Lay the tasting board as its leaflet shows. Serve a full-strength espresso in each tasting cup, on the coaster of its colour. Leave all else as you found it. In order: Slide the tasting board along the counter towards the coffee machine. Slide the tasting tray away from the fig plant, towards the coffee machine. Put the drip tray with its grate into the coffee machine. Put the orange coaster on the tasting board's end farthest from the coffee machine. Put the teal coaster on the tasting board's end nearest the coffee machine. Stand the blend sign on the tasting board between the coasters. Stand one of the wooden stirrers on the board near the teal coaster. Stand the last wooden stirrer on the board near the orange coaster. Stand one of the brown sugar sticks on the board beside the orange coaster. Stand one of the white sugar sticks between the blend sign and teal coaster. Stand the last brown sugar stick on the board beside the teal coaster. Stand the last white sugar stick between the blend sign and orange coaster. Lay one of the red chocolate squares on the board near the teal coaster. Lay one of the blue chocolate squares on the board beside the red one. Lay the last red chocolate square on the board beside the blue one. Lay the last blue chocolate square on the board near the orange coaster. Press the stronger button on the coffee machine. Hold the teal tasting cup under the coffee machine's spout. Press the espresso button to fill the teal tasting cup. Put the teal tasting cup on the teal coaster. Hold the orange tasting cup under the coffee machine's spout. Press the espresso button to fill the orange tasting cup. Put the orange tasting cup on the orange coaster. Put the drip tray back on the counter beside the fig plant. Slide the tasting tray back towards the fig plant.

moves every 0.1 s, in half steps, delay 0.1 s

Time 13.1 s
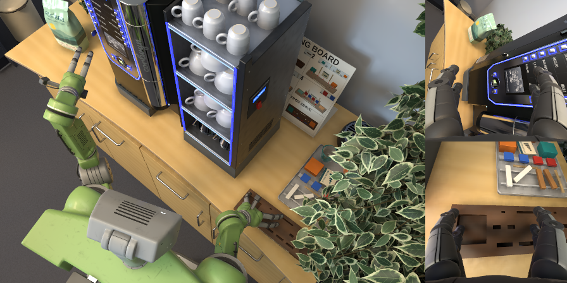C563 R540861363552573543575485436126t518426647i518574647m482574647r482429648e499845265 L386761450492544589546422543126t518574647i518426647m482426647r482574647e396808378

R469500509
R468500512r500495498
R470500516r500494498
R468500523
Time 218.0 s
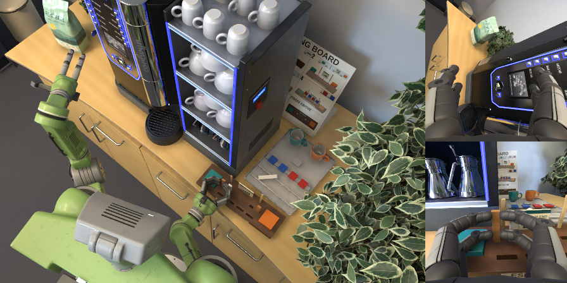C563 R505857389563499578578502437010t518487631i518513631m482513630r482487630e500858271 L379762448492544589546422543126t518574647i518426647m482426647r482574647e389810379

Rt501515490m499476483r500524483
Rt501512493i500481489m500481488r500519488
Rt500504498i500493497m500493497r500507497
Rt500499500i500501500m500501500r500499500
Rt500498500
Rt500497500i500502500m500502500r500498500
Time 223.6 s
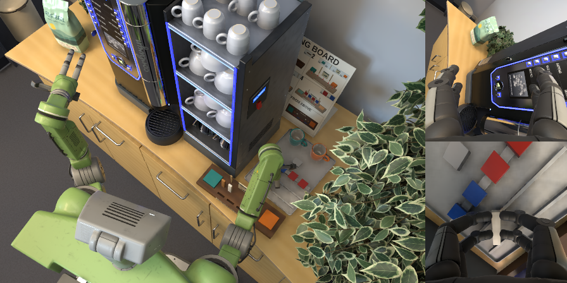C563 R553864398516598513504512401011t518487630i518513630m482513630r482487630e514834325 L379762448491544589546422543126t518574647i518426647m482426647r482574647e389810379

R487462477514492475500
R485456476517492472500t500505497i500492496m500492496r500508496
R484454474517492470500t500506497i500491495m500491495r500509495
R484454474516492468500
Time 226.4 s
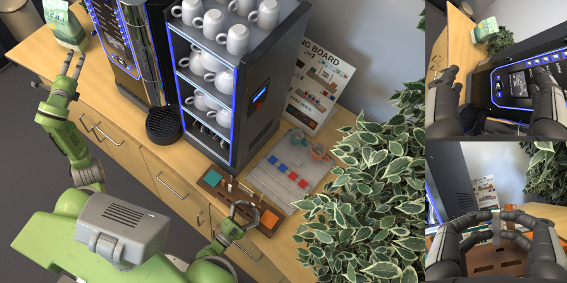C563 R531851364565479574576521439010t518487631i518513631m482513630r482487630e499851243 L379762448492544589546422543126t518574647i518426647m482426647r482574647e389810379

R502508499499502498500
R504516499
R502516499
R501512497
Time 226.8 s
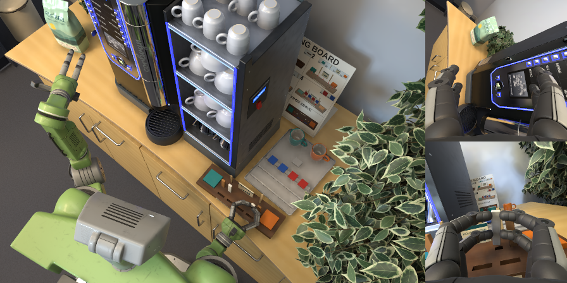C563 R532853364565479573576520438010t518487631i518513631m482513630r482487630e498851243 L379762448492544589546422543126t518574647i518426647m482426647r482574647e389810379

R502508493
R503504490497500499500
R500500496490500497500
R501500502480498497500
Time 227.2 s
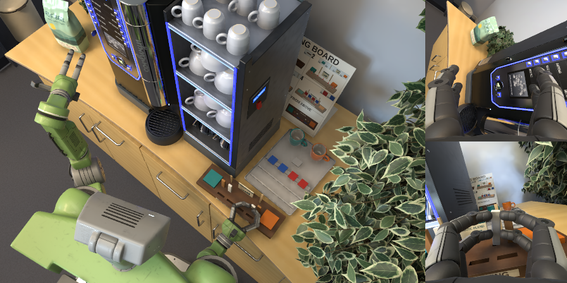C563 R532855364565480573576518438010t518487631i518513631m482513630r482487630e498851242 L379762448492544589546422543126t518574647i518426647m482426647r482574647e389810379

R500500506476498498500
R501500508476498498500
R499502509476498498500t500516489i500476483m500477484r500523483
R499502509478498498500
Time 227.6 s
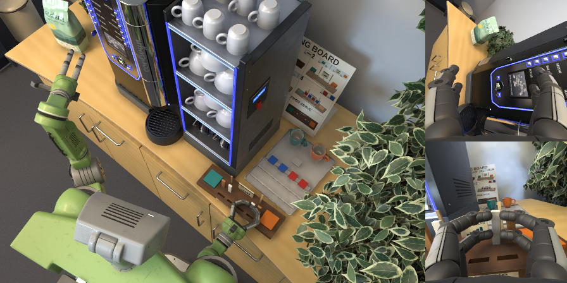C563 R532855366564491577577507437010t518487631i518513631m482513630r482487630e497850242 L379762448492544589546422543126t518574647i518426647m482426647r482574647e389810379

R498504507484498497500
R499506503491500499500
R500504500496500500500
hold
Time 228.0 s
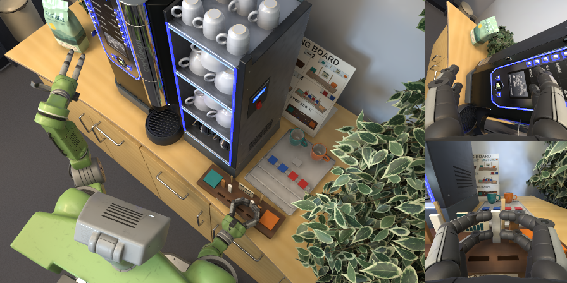C563 R532857367563498578578499437010t518487631i518513631m482513630r482487630e497850242 L379762448492544589546422543126t518574647i518426647m482426647r482574647e389810379

hold
Rt500512492i500481488m500482489r500518488
Rt500504498i500493497m500493497r500507497
Rt500499500i500501500m500500501r500499500
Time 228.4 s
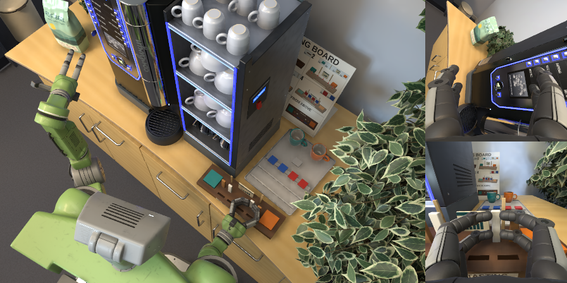C563 R532857367563499578578499437010t518487631i518513631m482513630r482487630e497850242 L379762448492544589546422543126t518574647i518426647m482426647r482574647e389810379

Rt500498500m500501500
Rt500497500i500503500m500502500r500498500
hold
R499498498
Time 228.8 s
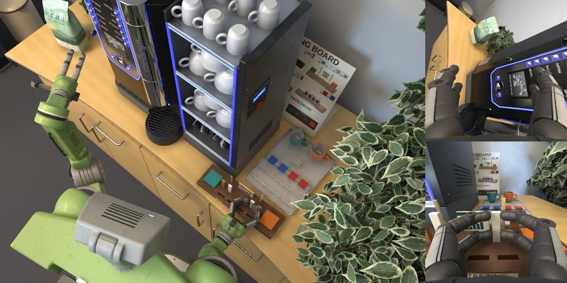C563 R532857367563499578578499437015t518484631i518515631m482515631r482485630e497850242 L379762448492544589546422543126t518574647i518426647m482426647r482574647e389810379

R494492489
R487484482
R481476473t500501500
R481476471
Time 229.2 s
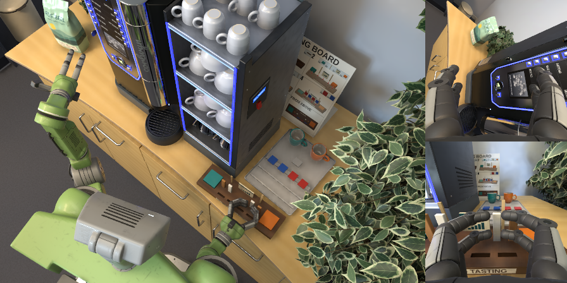C563 R528853363563499578578499437016t518484631i518516631m482515631r482485631e501848239 L379762448492544589546422543126t518574647i518426647m482426647r482574647e389810379

R489484481
hold
hold
hold
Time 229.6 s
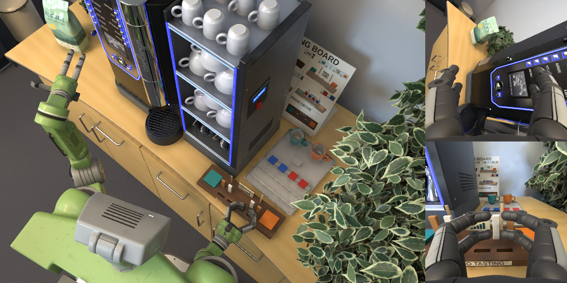C563 R527852362563499578578499437015t518485631i518516631m482515631r482485631e504846238 L379762448492544589546422543126t518574647i518426647m482426647r482574647e389810379

hold
hold
R499484498496500506500t500495500i500504500m500505500r500495500
R500470500489502511500t500491500i500509499m500509500r500491500
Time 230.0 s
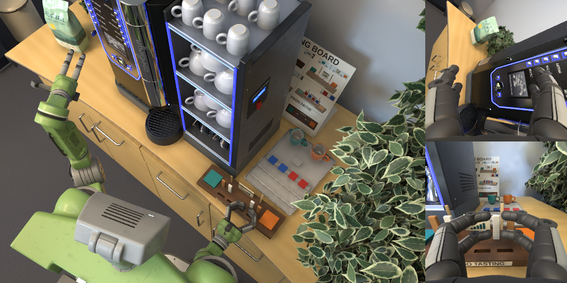C563 R527851362563501578578499437017t518484631i518517631m482516631r482484631e504846238 L379762448492544589546422543126t518574647i518426647m482426647r482574647e389810379

R505462502482502515500t500492500
R514460508477502519500i500505500
R526466518474502522500
R539476530473500525500m500501500
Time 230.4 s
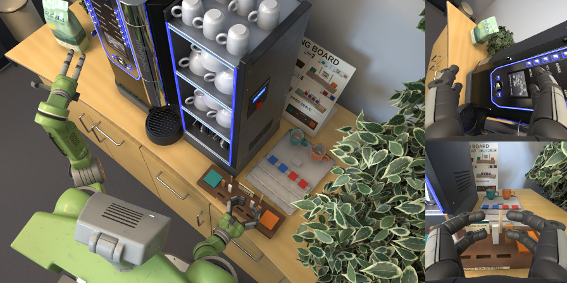C563 R530844364563521575576499436033t518476631i518524631m482524631r482476631e499846242 L379762448491544589546422543126t518574647i518426647m482426647r482574647e389810379

R548486537471500526500e443526594
R552490542471500526500
R556494545471500526500
R557494545471500526500
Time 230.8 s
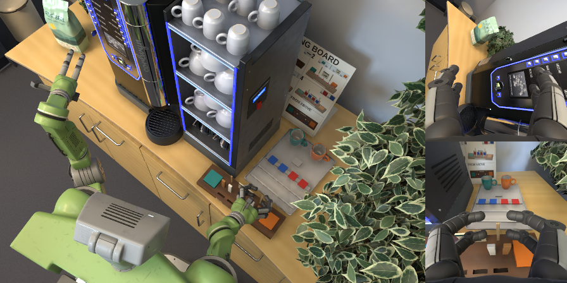C563 R541843373557548567576501435033t518476631i518524631m482524631r482476631e491851266 L379762448492544589546422543126t518574647i518426647m482426647r482574647e389810379

R557496543471500526500
R557496543469502526500
R557498543469502526500
R554504542471502526500
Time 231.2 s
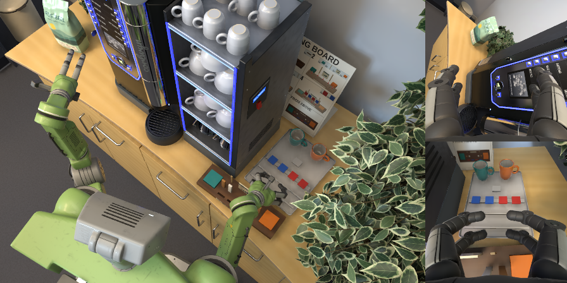C563 R554843383546571554576501434033t518476631i518524631m482524631r482476631e500845294 L379762448492544589546422543126t518574647i518426647m482426647r482574647e389810379

R553512540471502526500
R553518540471502526500
R551524539471502526500
R551530539471502526500
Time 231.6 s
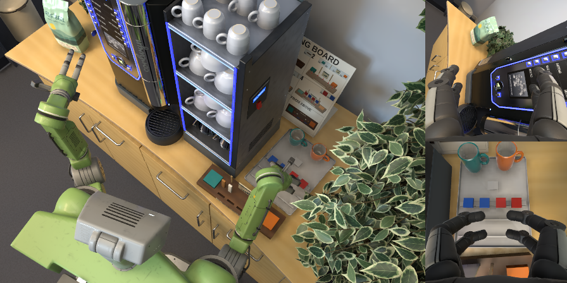C563 R566848393529590533574501433033t518476631i518524631m482524631r482476631e513834313 L379762448492544589546422543126t518574647i518426647m482426647r482574647e389810379

R548534537473500525500
R548536537472500523500
R545534534474502522500
R541530529477502519500
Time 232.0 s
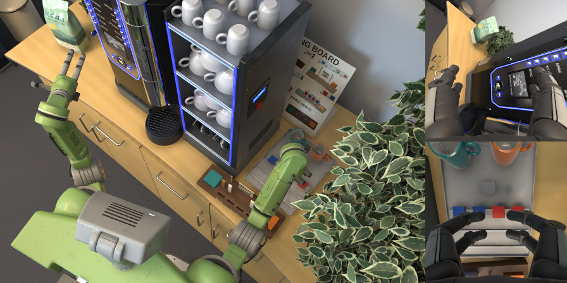C563 R574855400513598516574501432033t518476631i518524631m482524631r482476631e526820330 L379762448492544589546422543126t518574647i518426647m482426647r482574647e389810379

R532526522482500515500
R523520517489500511500
R512512508495500504500
R503504501498500501500
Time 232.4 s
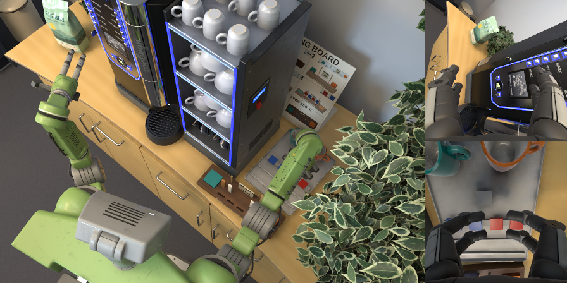C563 R580859404504600505574500432033t518476631i518524631m482524631r482476631e533811338 L379762448492544589546422543126t518574647i518426647m482426647r482574647e389810379

hold
R499500496
R499504496
R499516498502500499500
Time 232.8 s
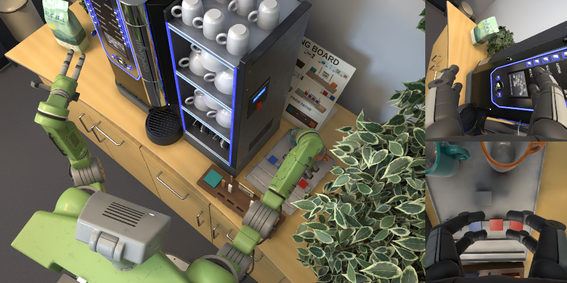C563 R579859404505600505574500432033t518476631i518524631m482524631r482476631e533811338 L379762448492544589546422543126t518574647i518426647m482426647r482574647e389810379

R499530498502498499500
R501536497
R499532498
R499526498
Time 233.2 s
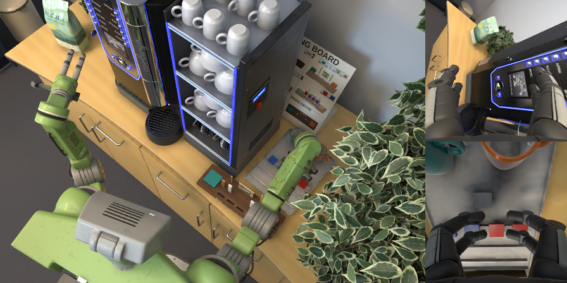C563 R579866404505600505574500433033t518476631i518524631m482524631r482476631e533815337 L379762448492544589546422543126t518574647i518426647m482426647r482574647e389810379

R499520498
hold
R501502497
hold
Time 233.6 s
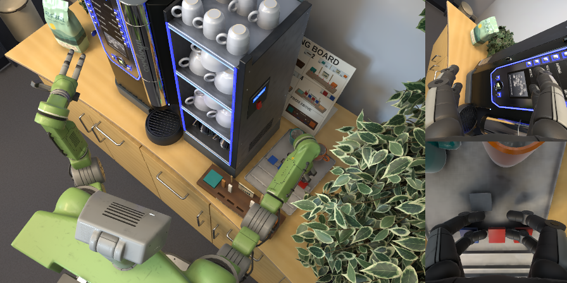C563 R579869404505600506574500433033t518476631i518524631m482524630r482476631e533816337 L379762448492544589546422543126t518574647i518426647m482426647r482574647e389810379

Rm500501500
Rt500504499i500497500m500498500r500503500
Rt500506499i500491500m500492500r500508500
Rt500505500i500495500m500490501r500505500
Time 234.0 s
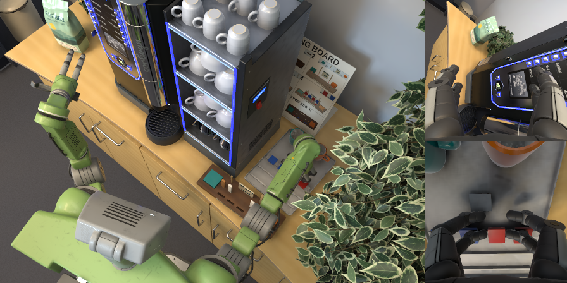C563 R579869404505600506574500433026t518479630i518521631m482522630r482478631e533816337 L379762448492544589546422543126t518574647i518426647m482426647r482574647e389810379

Ri500495500m500501500r500500499
Rt500502500i500495500r500500499
Rt500502500i500496500
Rt500503500
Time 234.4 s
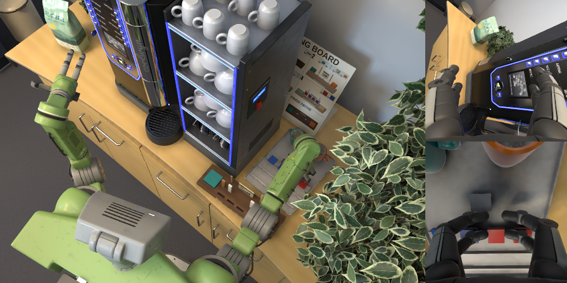C563 R579869404505600506574500433017t518482631i518515631m482522630r482478630e533816337 L379762448492544589546422543126t518574647i518426647m482426647r482574647e389810379

Rt500503500
Rt500500499i500496498m500497499r500503499
Rt500500498i500494497m500494498r500506498
Rt500501498m500494498r500506498
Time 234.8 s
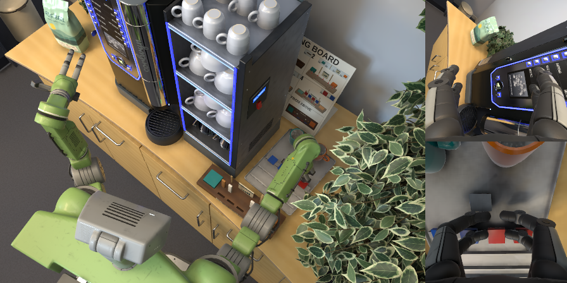C563 R579869404505600506574500433010t518484629i518510629m482521630r482479630e533816337 L379762448492544589546422543126t518574647i518426647m482426647r482574647e389810379

hold
Ri500498499m500494498r500506498
Rt500501500i500498499m500493498r500507497
Rt500502500i500497499m500492498r500508497
Rm500492497
Rt500502499i500497499m500491497r500510496
Rm500490496
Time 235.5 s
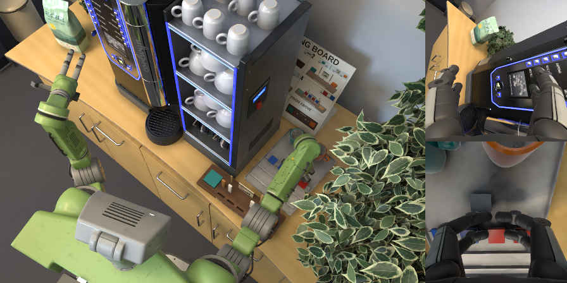C563 R579869404505600506574500433000t518488628i518505626m482521630r482479630e533816337 L379762448492544589546422543126t518574647i518426647m482426647r482574647e389810379

Rt500502499i500497499m500489496r500511495
Ri500498498m500488495r500512494
Rt500502499i500498498r500513494
Ri500497498m500487494r500514494
R499498496i500498499
R497484497i500499500m500488495r500513494
R492468496504500499500t500497502i500504503m500494498r500507497
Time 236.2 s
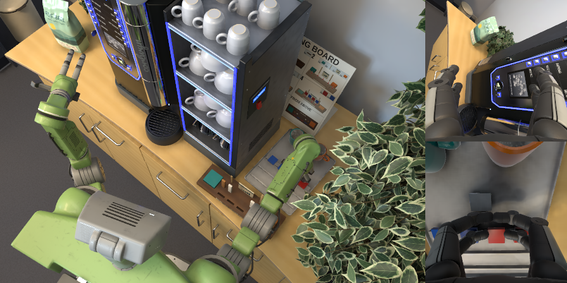C563 R579867404505600506574500433000t518489627i518503626m482521630r482479631e533816337 L379762448491544589546422543126t518574647i518426647m482426647r482574647e389810379

R477456489511500494500t500494503i500508504m500497500r500503499
R457450482515500488500t500496502i500505503m500496499r500505498
R440440478520500484500t500501499i500499499m500492496r500508496
R428434474525500482500t500505497i500494496m500488494r500512494
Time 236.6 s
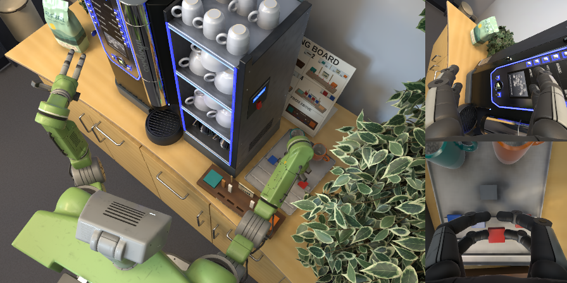C563 R569855401515597519574502433005t518486629i518507628m482521631r482479630e524822329 L379762448491544589546422543126t518574647i518426647m482426647r482574647e389810379

R421432472527500481500i500493496r500513494
R419432471527502481500m500487494
R415440472529502481500i500498499
R408450471529500481500m500488494r500512494
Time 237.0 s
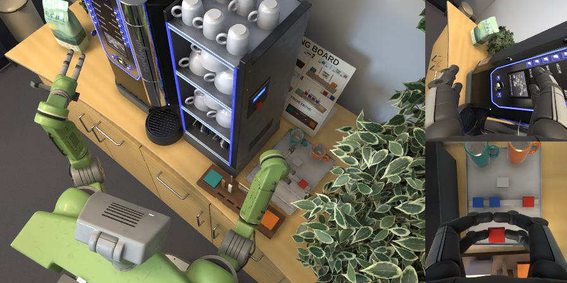C563 R552841396529587540574506433000t518489627i518503625m482521630r482479630e510831316 L379762448491544589546422543126t518574647i518426647m482426647r482574647e389810379

R403464468528500479500t500497502i500505503m500494497r500506497
R397476466528502479500t500495503i500508504m500497499r500503499
R395490465529502481500t500496502i500505503m500496498r500505498
R395500465529500481500t500501499i500499499m500492496r500508496
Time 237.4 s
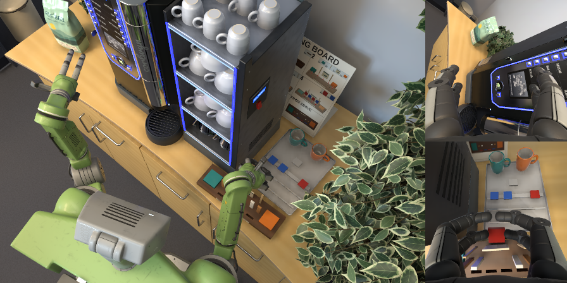C563 R530836389542571557575508434008t518485629i518509629m482521631r482480630e497841298 L379762448491544589546422543126t518574647i518426647m482426647r482574647e389810379

R396506467531500480500t500505497i500493496m500488494r500512494
R398510468531500480500i500493496m500487494r500513494
R410522470529500481500
R424536475528500479500i500498499
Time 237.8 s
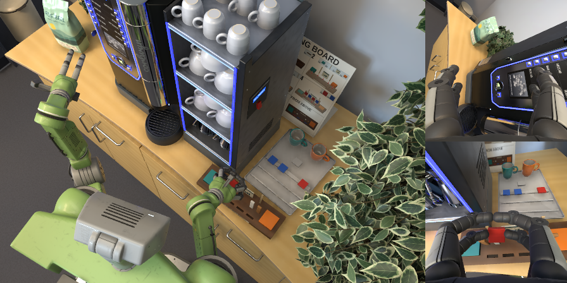C563 R512838383551553568576510435000t518489627i518503625m482521630r482480630e495849279 L379762448492544589546422543126t518574647i518426647m482426647r482574647e389810379

R451552484527500481500t500499501i500501501m500490496r500510496
R476564492524500485500t500495503i500507504m500496499r500504499
R492562495517500489500i500508504m500497499r500503499
R497552497512498491500t500499500i500502501m500493497r500507497
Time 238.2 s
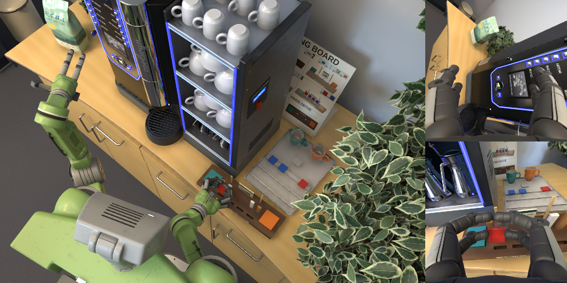C563 R505850382557534575576512437007t518485629i518508628m482521631r482480631e501853269 L379762448492544589546422543126t518574647i518426647m482426647r482574647e389810379

R499530498507498495500t500504498i500495497m500490495r500510495
R501510497t500505497i500493496m500488494r500512494
hold
Rt500501500
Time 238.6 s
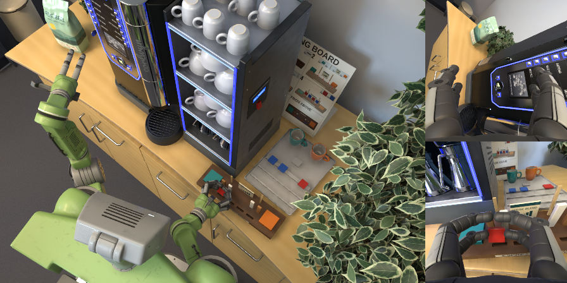C563 R505854382557531576577513438000t518489627i518503625m482521631r482480631e502853267 L379762448492544589546422543126t518574647i518426647m482426647r482574647e389810379

Ri500499499
R503504497497498503500i500500501r500511494
R504508494495494504500t500499500m500489495r500511495
R502508495497496503500i500501500m500490495r500510495
R500508496t500499500i500501500m500491496r500509496
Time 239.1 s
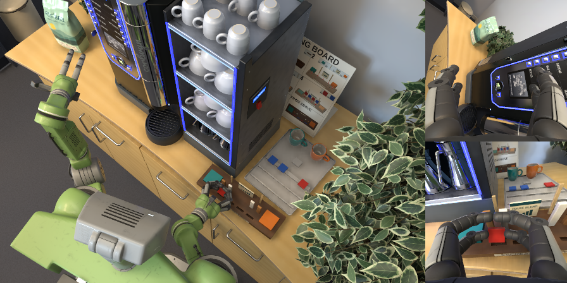C563 R506855381554533577578512439000t518489628i518504626m482521631r482480631e503853265 L379762448492544589546422543126t518574647i518426647m482426647r482574647e389810379

R499508498i500502500
R501508497
R504506499i500501500
R507504497501500497500i500499500m500490495r500510495
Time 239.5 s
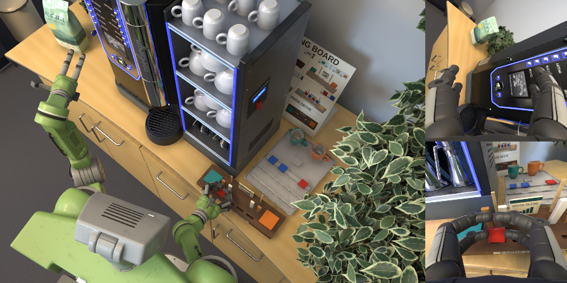C563 R506857381554534577578513439001t518488628i518505626m482521631r482480631e503853265 L379762448492544589546422543126t518574647i518426647m482426647r482574647e389810379

R502502495507500489500
R495504491513502478500t500501500i500498499m500489495r500511495
R490504491517502472500
R490504491519502471500
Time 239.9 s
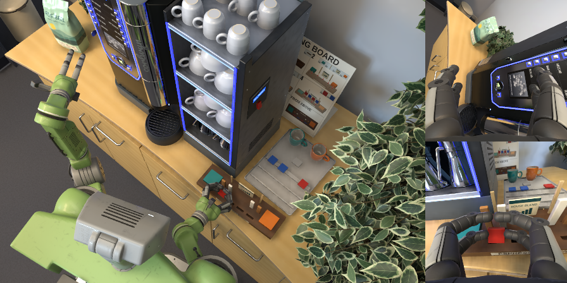C563 R505857381558523578579508439000t518488627i518504626m482521630r482479631e505854264 L379762448492544589546422543126t518574647i518426647m482426647r482574647e389810379

R490506491518502474500r500511495
R490508491517500477500i500500501m500490496
R491510493513500482500t500499500m500491496r500510495
R494510496507500489500i500501500
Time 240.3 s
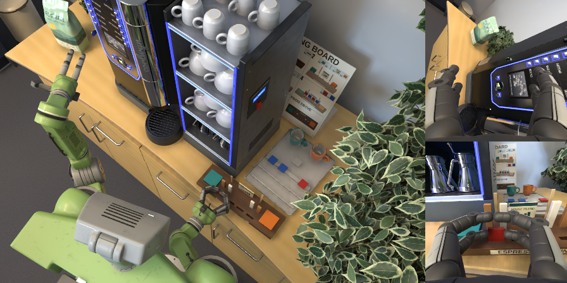C563 R503858379561502579579501439000t518489628i518504626m482521630r482479631e506855265 L379762448492544589546422543126t518574647i518426647m482426647r482574647e389810379

hold
Ri500501500
hold
R499500498t500501500i500499500m500490496r500511495
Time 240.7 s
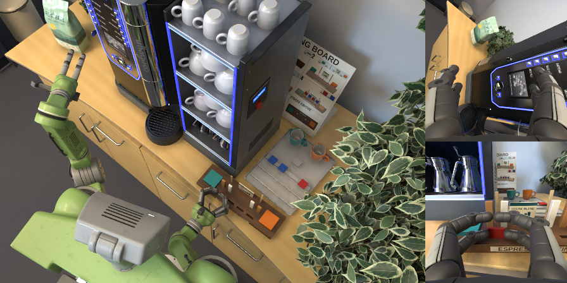C563 R503859379561499579579500439001t518488628i518505626m482521630r482479631e506855265 L379762448492544589546422543126t518574647i518426647m482426647r482574647e389810379

hold
Rt500497501i500504501m500493497r500507496
Rt500491502i500513503m500499498r500501498
Rt500488503i500519504m500503500r500497500
Ri500516503m500504500r500496500
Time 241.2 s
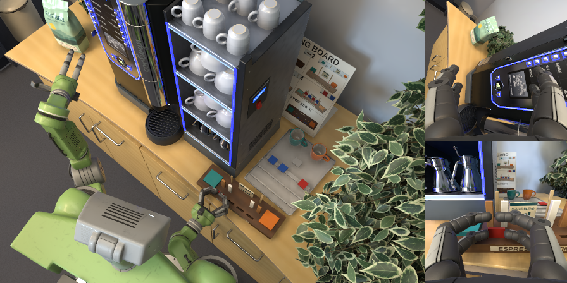C563 R503859379561499579579500439014t518482629i518512628m482521630r482479630e506855265 L379762448492544589546422543126t518574647i518426647m482426647r482574647e389810379

Rr500496501
R501498497
Rr500499500
hold
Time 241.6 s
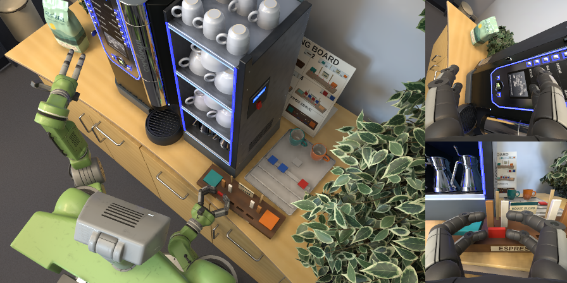C563 R503859379561499579579500439033t518476631i518525630m482525630r482475631e506855265 L379762448492544589546422543126t518574647i518426647m482426647r482574647e389810379

hold
R500496496
R497486486
R495472476497500503500
R509460473489502511500
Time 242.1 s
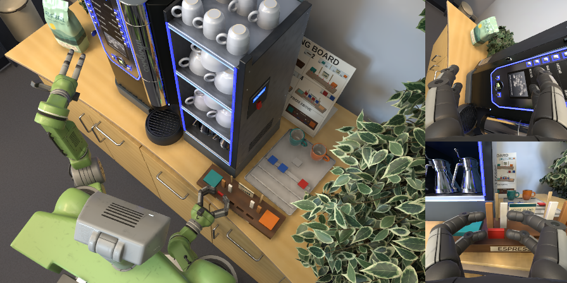C563 R502857377561500579579500439033t518476631i518525630m482525630r482475631e508854264 L379762448492544589546422543126t518574647i518426647m482426647r482574647e389810379

R529450474482502515500
R543440473477502519500
R550432473476504522500
R553432476474504522500
